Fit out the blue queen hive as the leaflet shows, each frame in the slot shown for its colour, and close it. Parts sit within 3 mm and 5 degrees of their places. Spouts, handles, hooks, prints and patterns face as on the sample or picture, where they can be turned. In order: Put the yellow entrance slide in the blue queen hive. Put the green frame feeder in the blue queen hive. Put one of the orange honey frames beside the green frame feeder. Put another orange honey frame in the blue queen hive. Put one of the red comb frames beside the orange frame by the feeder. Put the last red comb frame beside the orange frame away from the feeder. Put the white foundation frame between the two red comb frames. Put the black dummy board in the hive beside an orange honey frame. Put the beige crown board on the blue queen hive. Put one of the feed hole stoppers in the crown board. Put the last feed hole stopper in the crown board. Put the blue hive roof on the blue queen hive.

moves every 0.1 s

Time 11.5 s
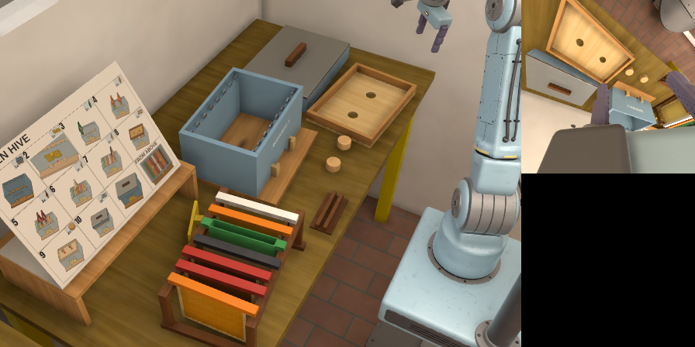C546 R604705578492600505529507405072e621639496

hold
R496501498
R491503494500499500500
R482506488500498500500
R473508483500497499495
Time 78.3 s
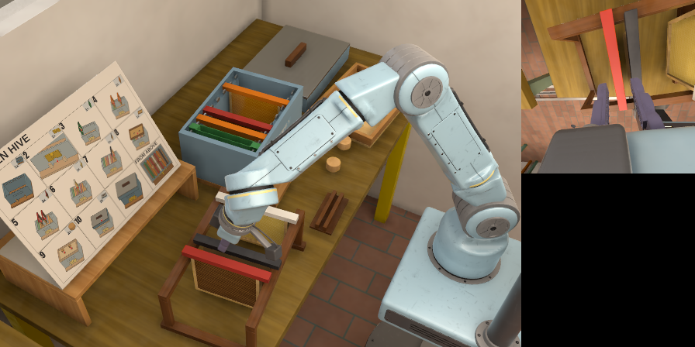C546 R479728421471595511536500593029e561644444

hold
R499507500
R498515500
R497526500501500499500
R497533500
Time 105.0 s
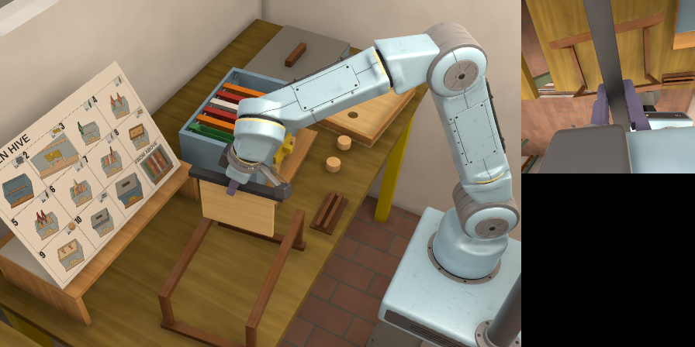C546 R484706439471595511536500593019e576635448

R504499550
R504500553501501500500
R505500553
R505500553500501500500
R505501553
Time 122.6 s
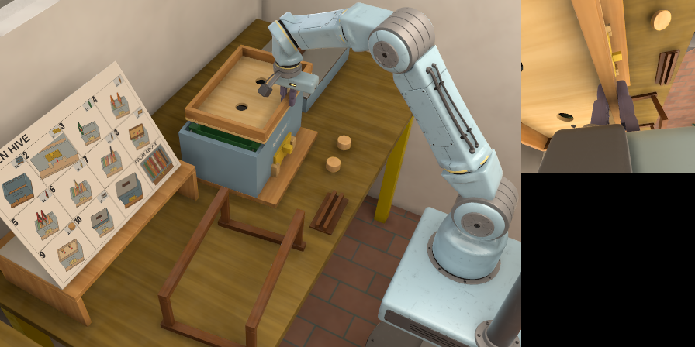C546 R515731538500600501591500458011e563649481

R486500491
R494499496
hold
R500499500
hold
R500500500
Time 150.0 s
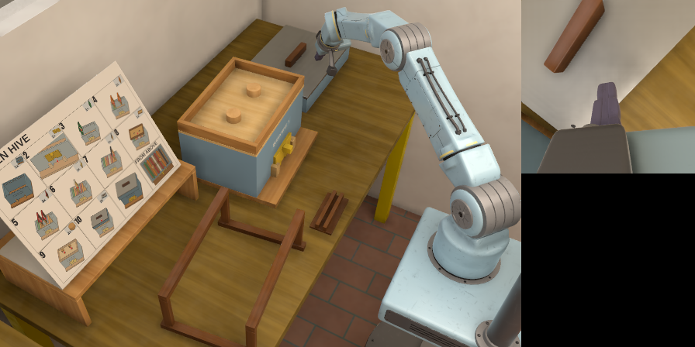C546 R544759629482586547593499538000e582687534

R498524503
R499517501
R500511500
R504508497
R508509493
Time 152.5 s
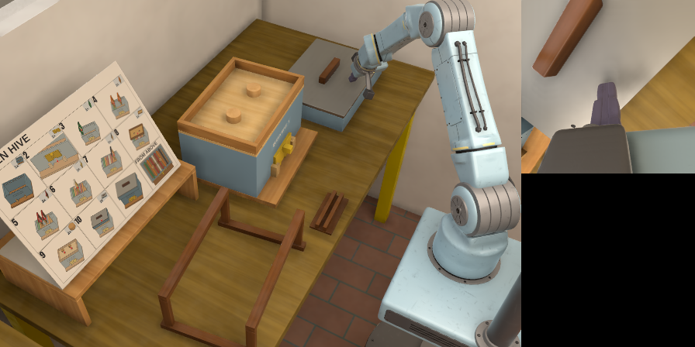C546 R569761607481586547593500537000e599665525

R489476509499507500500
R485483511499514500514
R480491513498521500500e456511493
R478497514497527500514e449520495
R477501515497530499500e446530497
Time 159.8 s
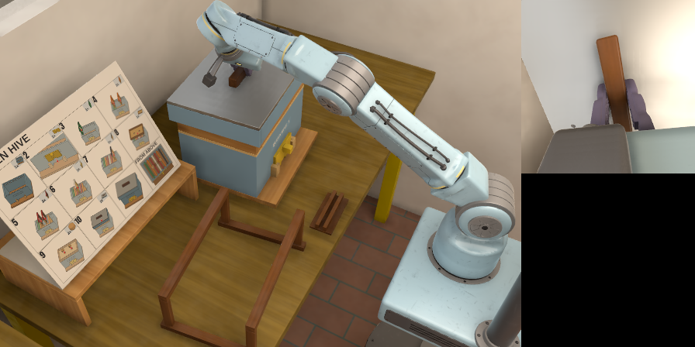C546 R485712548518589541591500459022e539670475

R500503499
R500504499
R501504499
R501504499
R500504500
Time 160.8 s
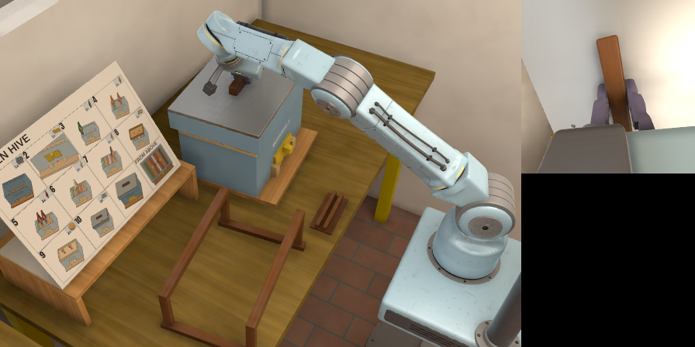C546 R485718548518589541591500459022e538670474

R501504500
R500504500
R500504500
R500504499
R500504499
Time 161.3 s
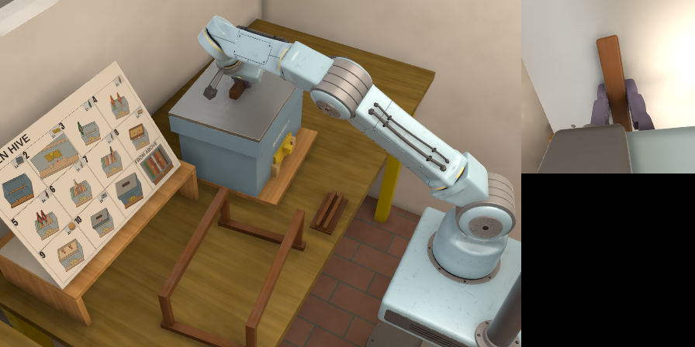C546 R485721548518589541591500459022e537671473

R500504499
R501504499
R501504499
R500504500
R500504500
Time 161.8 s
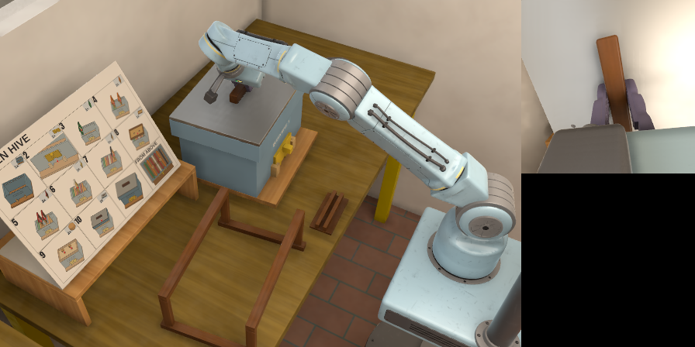C546 R485725548518589541591500459022e537671473

R500504500
R500503499
R500504499
R501504499
R501503500
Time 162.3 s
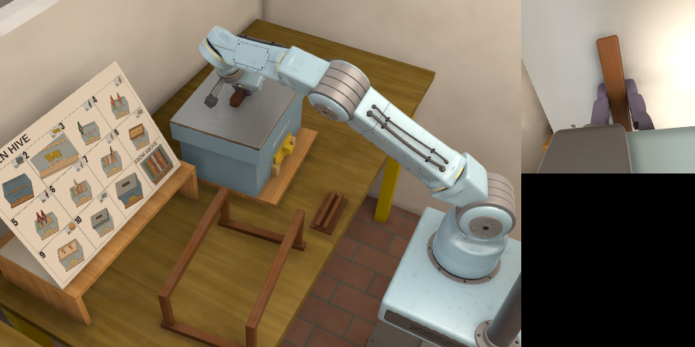C546 R485727548518589541591500459022e536672473

R500500499
hold
hold
R500498500
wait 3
R500500500500500500510
hold
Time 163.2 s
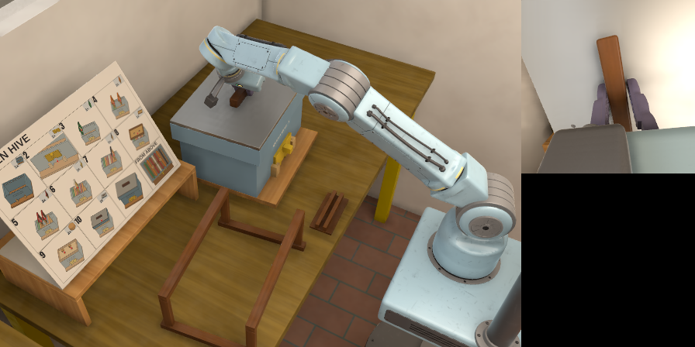C546 R485727548518590541591500459029e536672473

hold
hold
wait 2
R498495498
R495488496
R495478493
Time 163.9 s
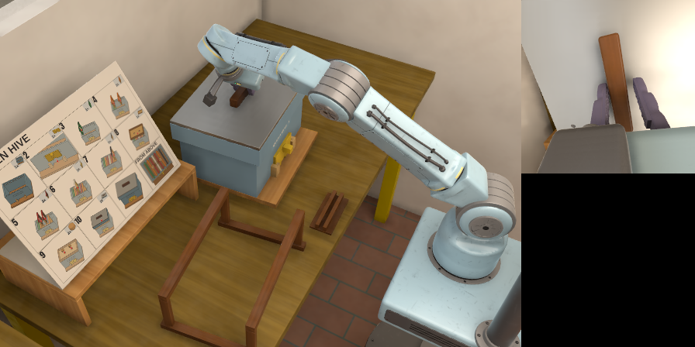C546 R484725547518590541591500459032e536672473

R499471491
R509471487
R520477484
R533483480
R541488478
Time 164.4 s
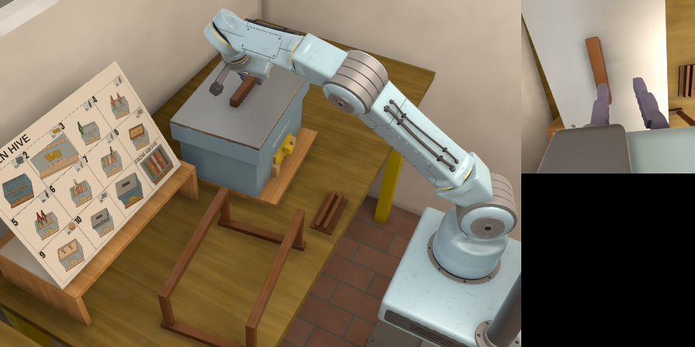C546 R492712539518590541591500459032e544660465

R540490479
R535492482
R525495488
R516496493
R506498496
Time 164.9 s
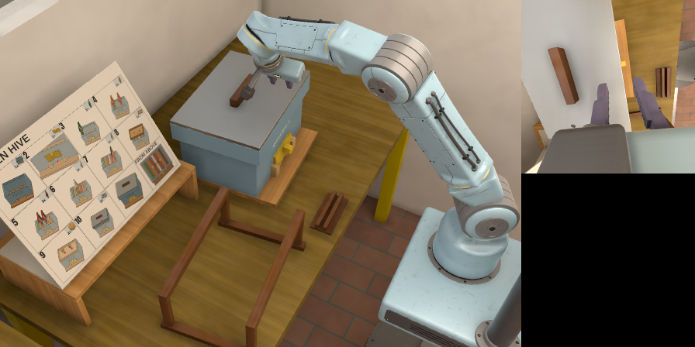C546 R509708531518590541591500459032e558646456

hold
R500501500
hold
hold
hold
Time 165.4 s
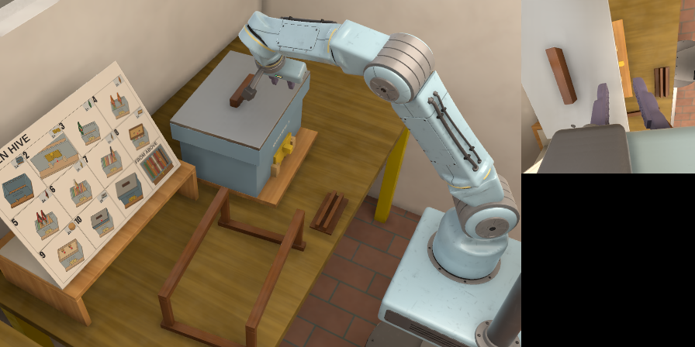C546 R509708530518590540591500459032e558646455

hold
hold
hold
hold
hold
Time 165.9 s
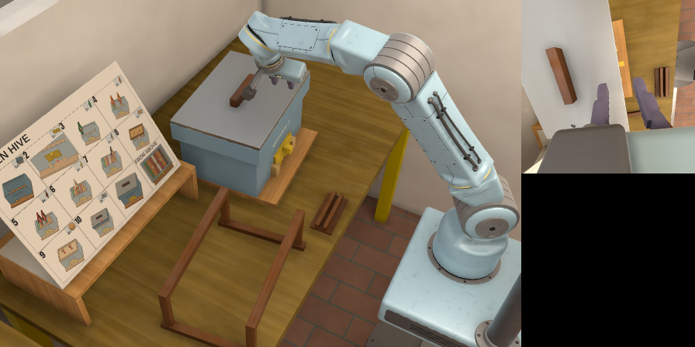C546 R509708530518590540591500459032e558646455

done
